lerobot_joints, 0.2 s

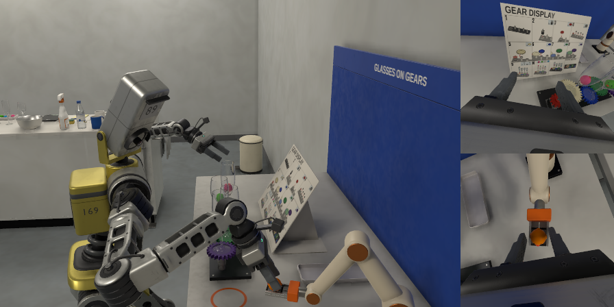R joints 120 106 -99 118 -104 86 30, 358 -509 161, 47 -18 -87, -34 -94 1, 45. L joints 120 87 -104 130 -86 42 9, 443 229 242, 69 -53 -50, -61 -79 0, 79. Torso joints 339. Base. Camera 5 -1307 769, 28 91 -31, 95 -30 -2
{"right_j1.pos": 120.4, "right_j2.pos": 106.4, "right_j3.pos": -99.5, "right_j4.pos": 118.4, "right_j5.pos": -104.1, "right_j6.pos": 85.9, "right_j7.pos": 30.4, "right_grip.pos": 41, "left_j1.pos": 120.4, "left_j2.pos": 87.1, "left_j3.pos": -104.4, "left_j4.pos": 129.6, "left_j5.pos": -86.3, "left_j6.pos": 41.6, "left_j7.pos": 8.8, "left_grip.pos": 72, "t1.pos": 338.6, "forward.pos": 0.0, "left.pos": 0.0, "turn_left.pos": 0.0}

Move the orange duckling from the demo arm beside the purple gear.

{"right_j1.pos": 119.7, "right_j2.pos": 106.7, "right_j3.pos": -100.1, "right_j4.pos": 118.5, "right_j5.pos": -104.6, "right_j6.pos": 84.7, "right_j7.pos": 30.4, "right_grip.pos": 41, "left_j1.pos": 120.4, "left_j2.pos": 87.1, "left_j3.pos": -104.4, "left_j4.pos": 129.6, "left_j5.pos": -86.3, "left_j6.pos": 41.6, "left_j7.pos": 8.8, "left_grip.pos": 72, "t1.pos": 338.6, "forward.pos": -0.2, "left.pos": -0.1, "turn_left.pos": 0.0}
